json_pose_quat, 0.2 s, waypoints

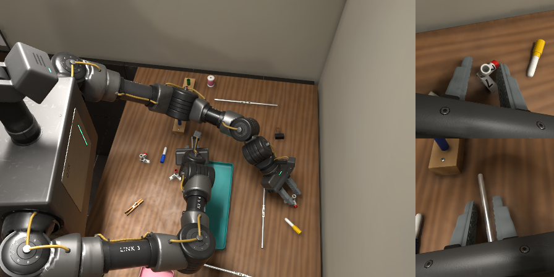R 418 246 817, 0 75 -66, 100 0 0, 22. L 747 35 830, 59 -47 -65, -62 -78 0, 34. Base. Camera 438 -540 2022, 3 57 -82, 100 -4 0
{"right": {"position": [0.418, 0.246, 0.817], "rotation": [0.294, -0.643, -0.643, -0.293], "gripper": 0.022}, "left": {"position": [0.747, 0.035, 0.830], "rotation": [0.137, 0.858, -0.299, 0.394], "gripper": 0.034}, "base": [0.000, 0.000, 0.000]}

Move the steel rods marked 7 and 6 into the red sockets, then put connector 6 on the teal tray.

{"right": {"rotation": [0.293, -0.642, -0.644, -0.297], "gripper": 0.000}, "left": {"gripper": 0.000}}
